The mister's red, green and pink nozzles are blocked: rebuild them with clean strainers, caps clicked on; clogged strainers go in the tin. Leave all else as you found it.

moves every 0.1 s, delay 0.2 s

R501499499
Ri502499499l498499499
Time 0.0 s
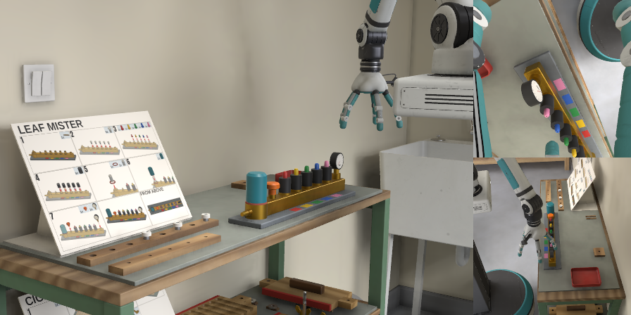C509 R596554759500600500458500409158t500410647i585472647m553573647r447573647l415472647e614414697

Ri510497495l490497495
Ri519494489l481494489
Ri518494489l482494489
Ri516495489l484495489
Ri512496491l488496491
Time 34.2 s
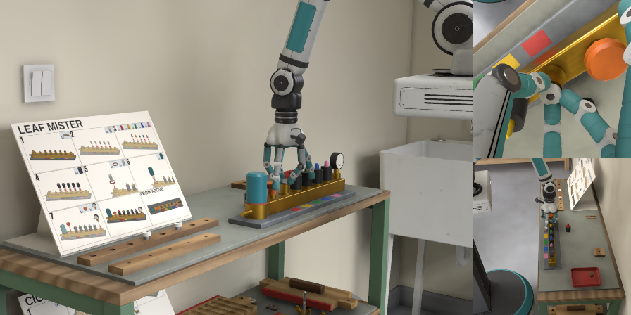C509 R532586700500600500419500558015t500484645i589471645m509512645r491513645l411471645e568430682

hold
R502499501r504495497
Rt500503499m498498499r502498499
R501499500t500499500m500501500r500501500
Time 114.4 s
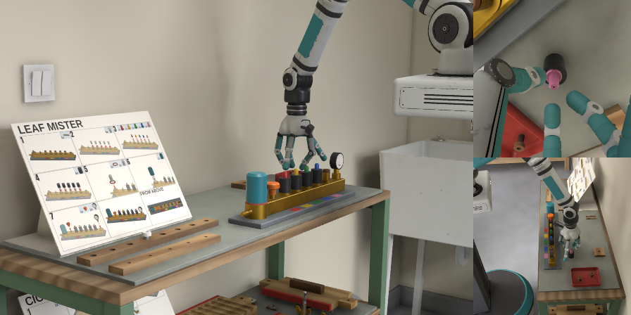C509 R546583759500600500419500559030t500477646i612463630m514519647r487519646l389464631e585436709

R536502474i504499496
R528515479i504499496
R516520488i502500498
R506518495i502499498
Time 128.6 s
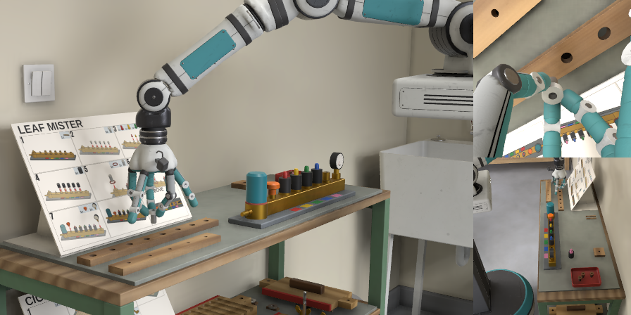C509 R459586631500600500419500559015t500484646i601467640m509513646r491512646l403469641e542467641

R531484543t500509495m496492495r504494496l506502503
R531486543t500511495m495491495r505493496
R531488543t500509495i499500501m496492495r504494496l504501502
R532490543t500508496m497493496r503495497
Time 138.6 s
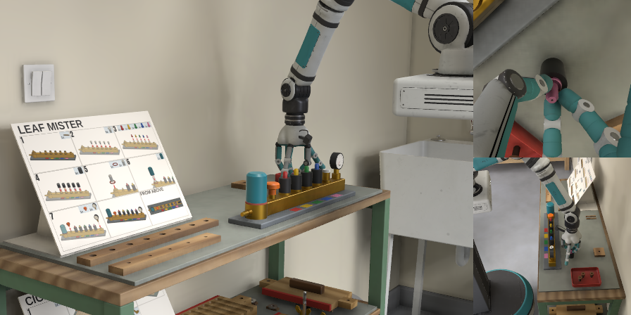C509 R543594762500600500419500559009t500487647i611464631m508511647r493511648l390464632e579448714

Ri494502505l505501504
R501497499t500509495i493502506l507502506
R502489499i493502505m496495497r505492496l507502505
R504479498i494502505l506502504
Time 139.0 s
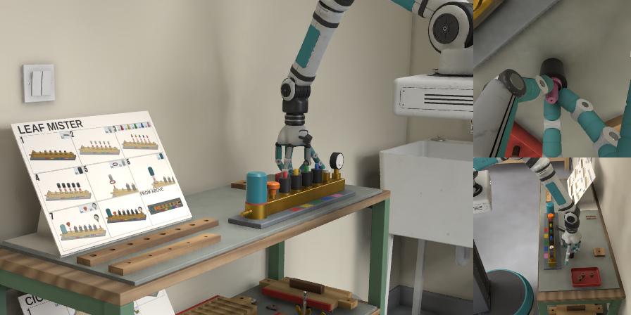C509 R543594762500600500419500559007t500488646i607465634m507510646r493510646l393465634e579448714

R510468495i495502503l505502503
R517462490i495502503r505492495l506502504
R524461486l507502504
R529465482t500510495i495502503m495494496r506491494l506502504
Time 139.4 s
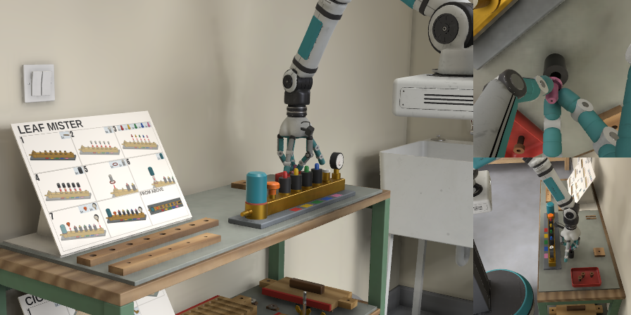C509 R547581760500600500419500559007t500488646i599468640m507510646r493510647l401468640e584437710

R531474478t500511494i494502503m494494495r507490493
R530486476t500512493m493493495r507489493l503501501
R525501478t500510494i496501502m494494496r506490494l501500500
R518513482t500509495i496501502m495495497r505491494l501500500
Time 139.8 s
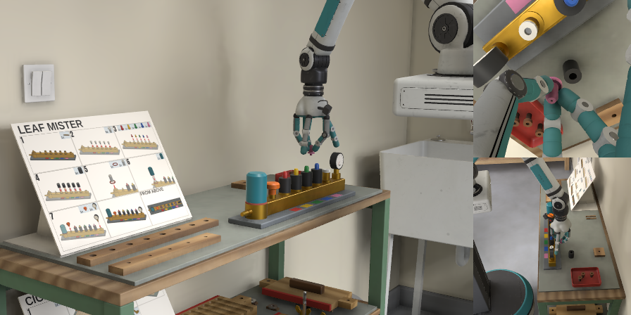C509 R560570751500600500419499559007t500488646i593470643m507510646r493510647l407470644e593424702

R511517489m496496497r505492495l503501501
R505515495t500508495
R502509497
hold
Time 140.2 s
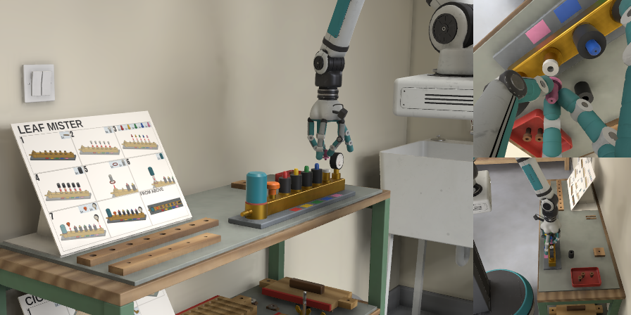C509 R565576746500600500419500559007t500488646i589471645m507510646r493510647l410471645e593425703

hold
R501499500
hold
hold
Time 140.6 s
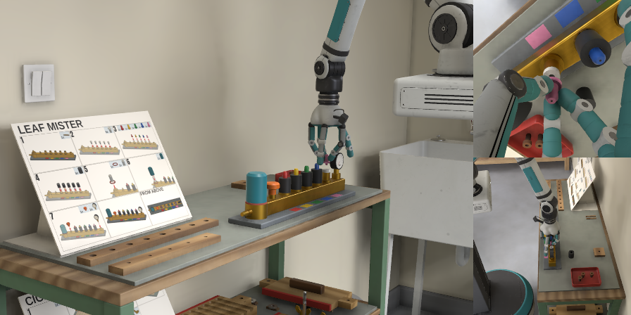C509 R565577745500600500419500559007t500488646i589471645m507510646r493510647l411471645e593426703

hold
R501501500
R501503501
R501504501
R501505500
R501505500
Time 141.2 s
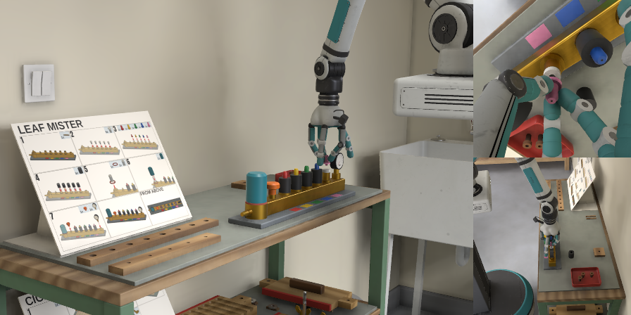C509 R565578746500600500419500559007t500488646i589471645m507510646r493510647l411471645e592427704

R501505500
R501505499
R501505499
R500503499t500508496r506491494
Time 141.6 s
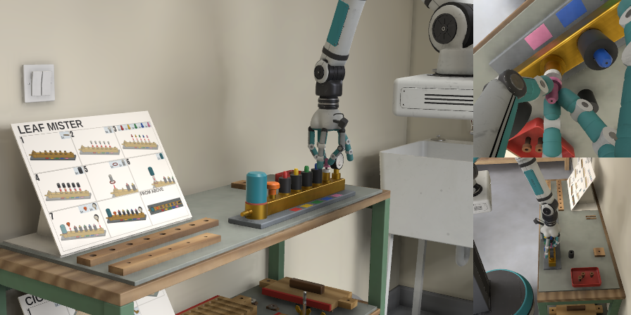C509 R565581746500600500419500559007t500488646i589471645m507510646r493510647l411471645e592429706

hold
Rt500510495m495495497
R501500500t500511494m494495496r507490493
Rt500512493m493494495r508489492
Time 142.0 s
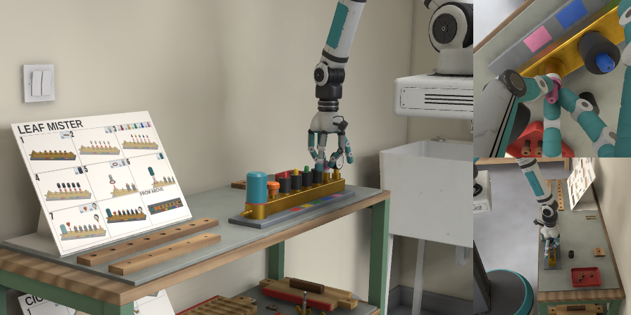C509 R565582746500600500419500559007t500488646i589471645m507510646r493509647l411471645e591429706

Rt500506497m497497498r504494497
R501499500t500499500m501500500r500500501
Rr500501500
Rt500499500m500501500r500501500
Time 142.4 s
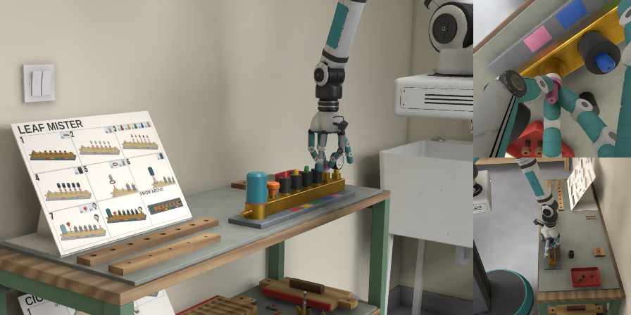C509 R565582746500600500419500559008t500487646i589471645m508510646r493510647l411471645e591429706

Rm500501500r499501499
Rt500499499
Rt500495499i502499499m503504499r497504499l498500499
Rt500491500i512496493m505507500r494507500l488496494
Rt500489501i518494489m507510501r493509500l484495491
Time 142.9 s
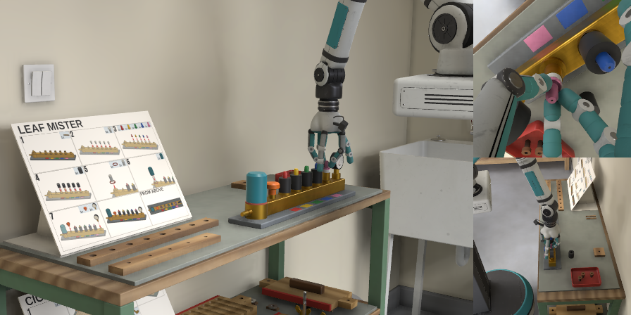C509 R565582746500600500419500559013t500485646i589471645m509511646r492512647l411471645e591429706

R500498499t500489501i517494488m507511501r493510500l485495490
R500492500i512496491m505507500l489496492
R500482500i507498494m503504500l491497493
R495479504i504499496l494498495
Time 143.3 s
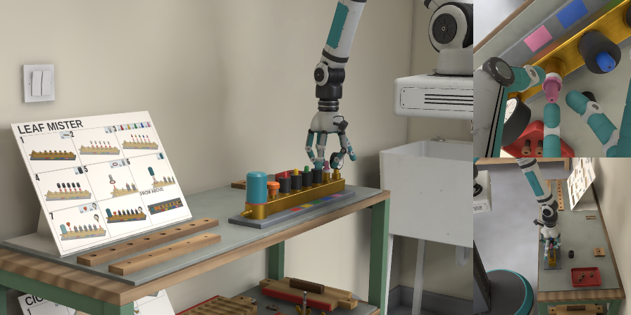C509 R565581746500600500419500559039t500472647i608465633m516522646r484522646l394465635e592428706

R485482510l497499497
R476495517
R470513521i502499498
R470527522i504499496l497499497
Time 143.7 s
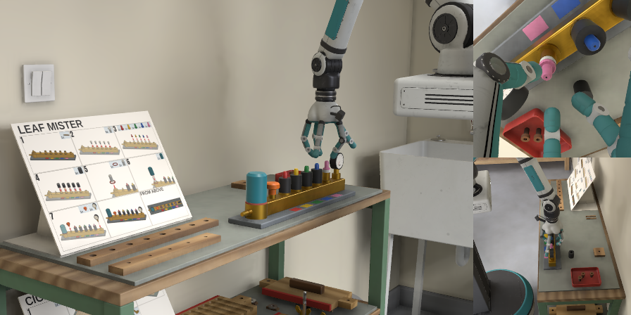C509 R558574750500600500419500559042t500471647i608465633m517524646r483524646l389464631e591427704

R472535521
R478533516
R486524510
R493513505
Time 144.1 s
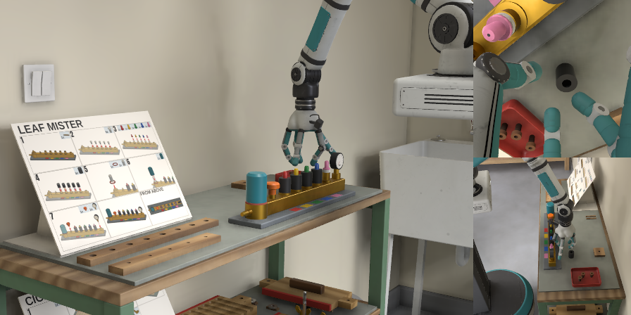C509 R547587759501600499419501559042t500471647i608465633m517524646r483524646l388464630e582443712

R498505502
R500500500
hold
hold
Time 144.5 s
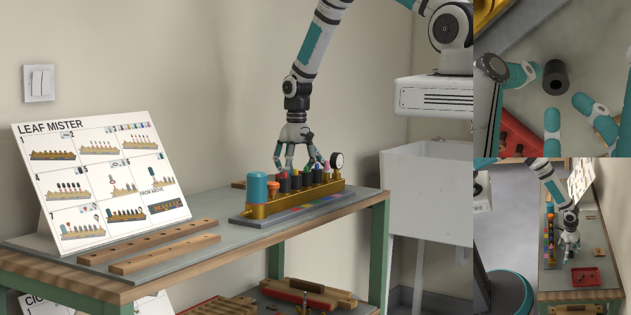C509 R544592761500600500419500559042t500471647i608465634m517524646r483524646l388463630e580446714

hold
R498509501
R496519502
R497522501
R499517500
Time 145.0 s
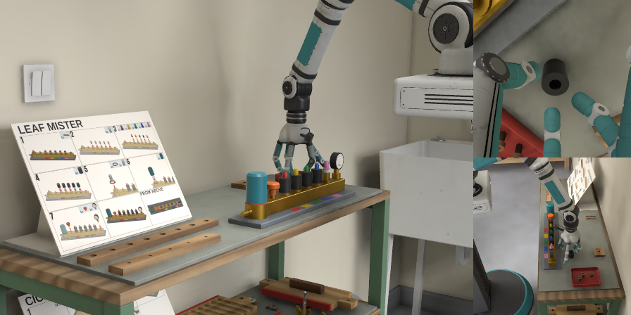C509 R543595761500600500419500559042t500471647i608465634m517524646r483524646l388463630e579450715

R501509499
R501502500
hold
hold
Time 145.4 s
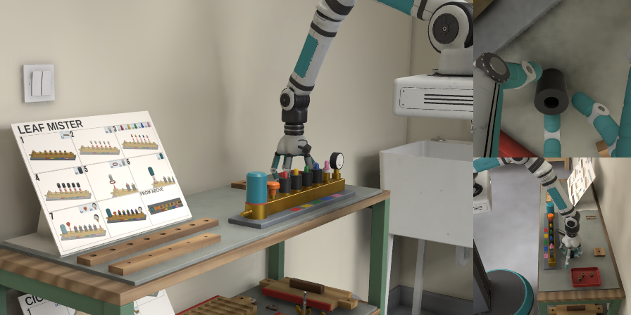C509 R542601762500600500419500559042t500471647i608465634m517524646r483524646l388463630e578454716

Rt500502500m499499500r501499500l499500499
Rt500506500m497496500r503496500
R501499499t500509500m495493500r505493500
Rt500511500m494492500r506491500
Rt500506500m497496500r503496500
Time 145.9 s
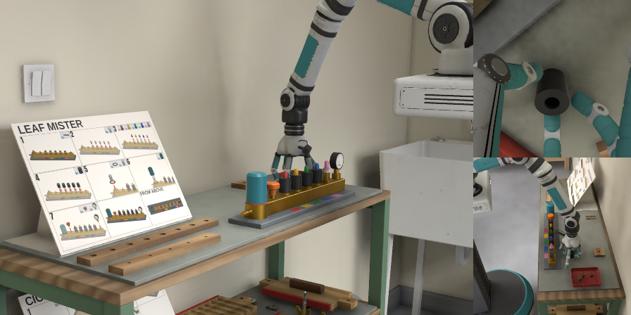C509 R542601762500600500419500559036t500474647i608465634m516522647r485522647l389464631e578454716

Rt500506497m497496498r503496498
Rt500518489i502499498m491487491r509487491l501500501
Rt500527482i499500501m486480485r514480485l504501503
R501498499t500527481i496501503m485480484r515480484l507502506
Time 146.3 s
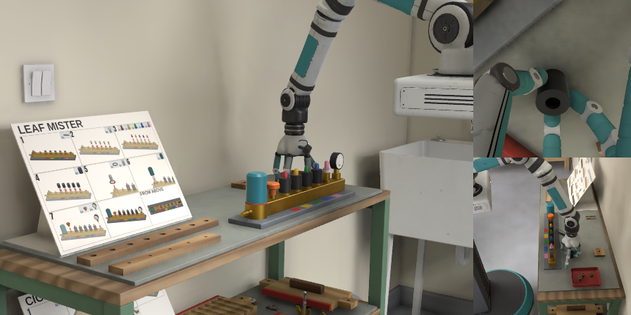C509 R543601762500600500419500559027t500480647i608465634m513518647r487518647l389464631e578454716

R501491498t500528480i495502504m484478483r517479483l506502505
R503481498t500529479i495502504m483477482r517479483l506502505
R507470495t500526482i494502504m484479484r516480485l505502504
R512462491t500521487m487483488r513484489l504502503
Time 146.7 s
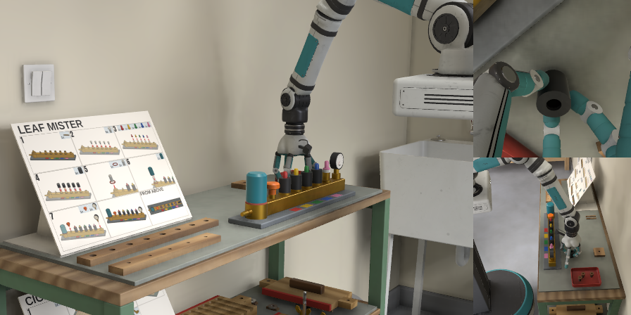C509 R543599761500600500419500559025t500481646i604466637m513518646r487517646l395466636e579451715

R516458488t500522486m487482487r514484488l503501502
R520458486t500523485i496501502m486481487r515482487
R523461484t500526482i496501502m484479484r516480484l501500501
R525465482t500528479i496501502m482477481r517478482l502500501
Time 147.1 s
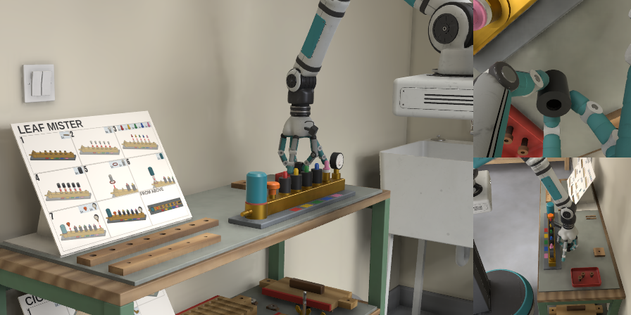C509 R548582758500600500419499559025t500481646i598468641m513518646r487517646l401468640e586435708

R526476480i496501502m482477482l501500500
R525488481t500528480i496501502r518478482l499500499
R522502484t500526483i496501502m484478483r517480484l497499498
R517512488t500520488i496501502m487482488r514484488
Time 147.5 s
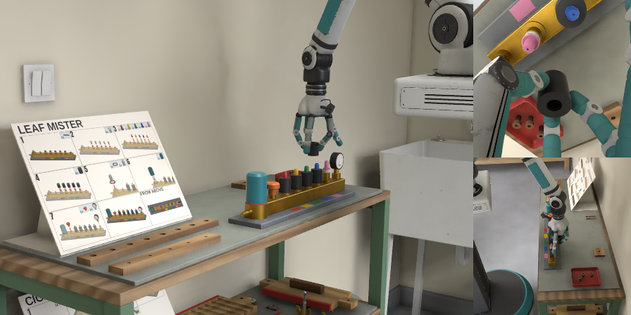C509 R560570749500600500419499559025t500482645i593470644m513518646r487517646l405469643e594423701

R510516493t500519488i497501501m487483488r514485488
R504514497r514485489
R501508499t500520488l497499498
hold
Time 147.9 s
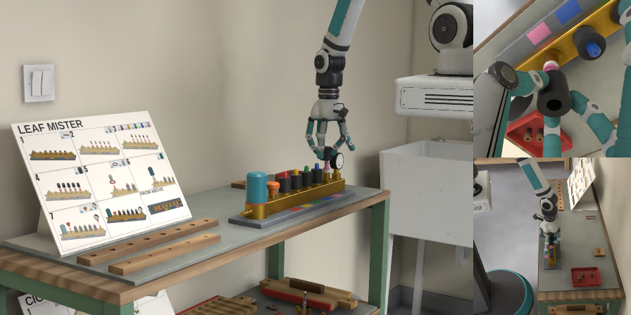C509 R565575745500600500419500559025t500481646i589471645m513518646r488517646l404469642e593425703

hold
hold
hold
R501501500
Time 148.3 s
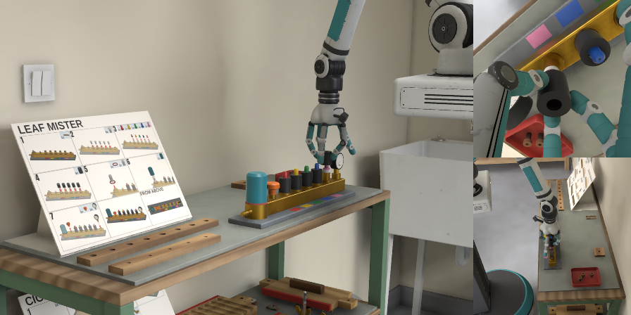C509 R565576745500600500419500559025t500481646i588471645m513518646r488517646l402468641e593425703

R501503501
R501504500
R501505499
R501505499
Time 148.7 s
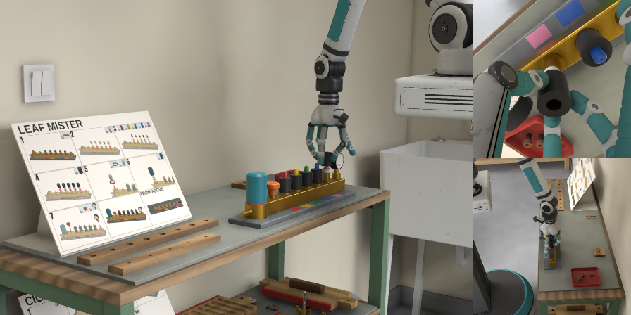C509 R565578746500600500419500559025t500481646i588471645m513518646r488517646l402468641e593426704

R501505500
R501505499
R501505499
R501505499
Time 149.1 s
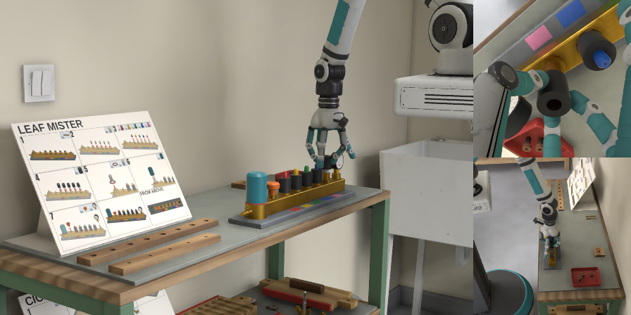C509 R565580746500600500419500559025t500481646i588471645m513518646r488517646l402468641e592428705

R501505500
R501504500
R501504500
R501505499
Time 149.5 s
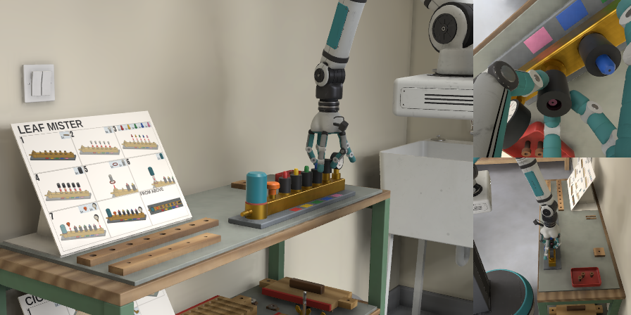C509 R565583746500600500419500559025t500481646i588471645m513518646r488517646l402468641e591430707

R500505499
R500505499m485483487r515486488
R501505500
R501504500
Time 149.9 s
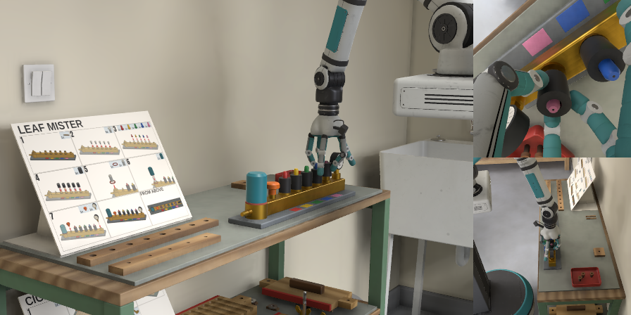C509 R565585745500600500419500559025t500481646i588471645m513518646r488517646l402468641e590431708

R501504499
R501505499
R501505499
R501505499t500522486i501500500m484481485r516484487
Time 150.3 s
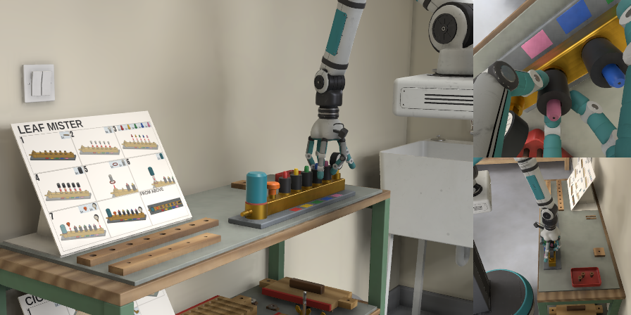C509 R565587746500600500419500559025t500481646i588471645m513518646r488517646l402468641e589433709

Rt500525484m482479483r517481485
Rt500528481m481478482r519480483
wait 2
R500500499
R500497499
R500497500
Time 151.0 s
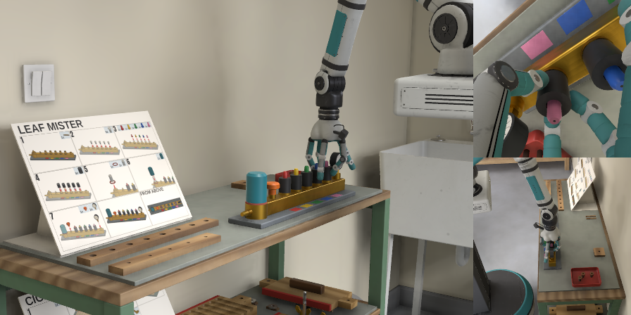C509 R565588745500600500419500559025t500481646i589471645m513517646r488517645l402468641e589433709

R500497500
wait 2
Rt500515492m490488492r510489493
R500498499t500499500m500499500r500499500l499500500
Rm500501500r500501500
R501499499m500501500
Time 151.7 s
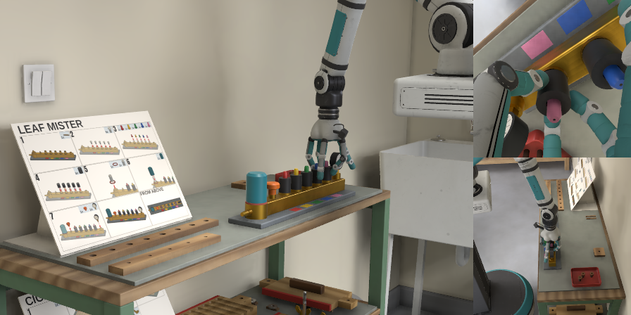C509 R565587746500600500419500559026t500480646i589471645m513518646r488517646l402468641e589433709

Rt500501499r500501499
Rt500500499m500501499l501500501
R501498500t500496499i502500499m503504499r498504499l500500501
R501496500t500490500i512496493m506508500r495508500l493498495
R500486499t500487501i513496492m507510501r493510501l490497492
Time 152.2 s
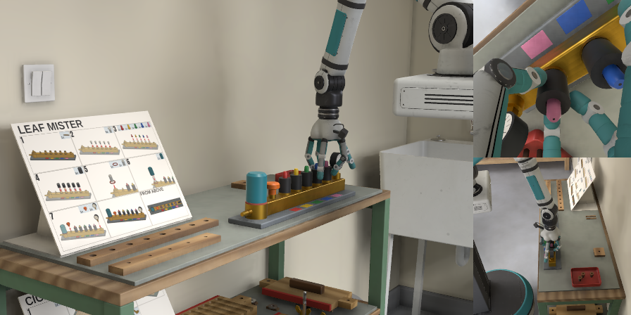C509 R565587746500600500419500559031t500477646i590471645m515520646r486519645l402468641e590433709

R501474498t500487501i513496492m507510501r492510501l492497494
R503460498t500489500i512496491m506509500r493510500
R506451496t500492500i510497492r495507500l496499497
R513450491t500496500i507497494l496499496
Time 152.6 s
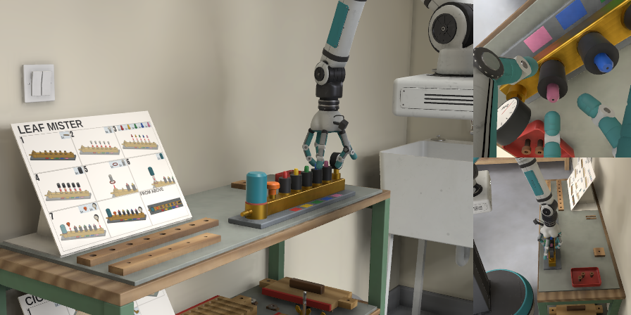C509 R566574745500600500419500559063t500460647i607466634m524532646r477532646l394465635e593425703

R519457486i504498496l496499496
R519471486i502499498
R515485489l497499497
R509495494
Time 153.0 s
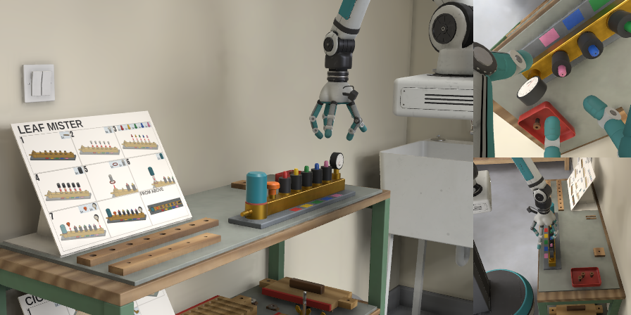C509 R573558740500600500419499559069t500457647i612463630m525534646r475535646l393465635e603413690

hold
hold
hold
hold
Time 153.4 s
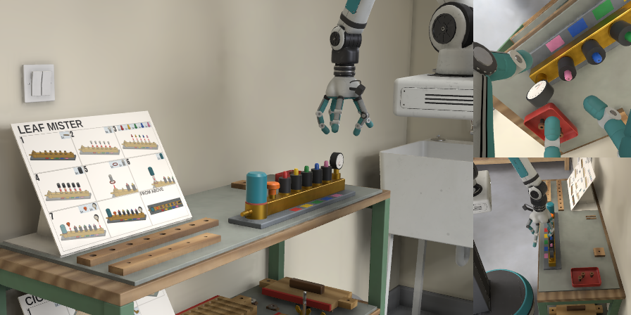C509 R574557739500600500419500559069t500457647i612463629m525534646r475535646l394466635e605411688

hold
hold
hold
hold
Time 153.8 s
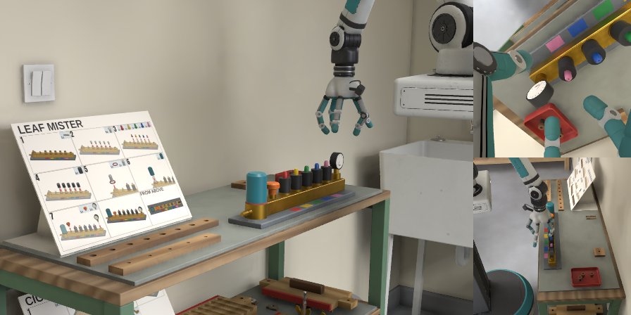C509 R574557739500600500419500559069t500457647i612463629m525534646r475535646l394466635e605412688

hold
hold
hold
hold
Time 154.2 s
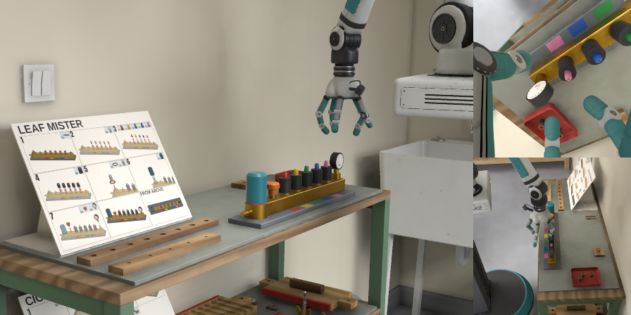C509 R574557739500600500419500559069t500457647i612463629m525534646r475535646l394466635e605412688

done
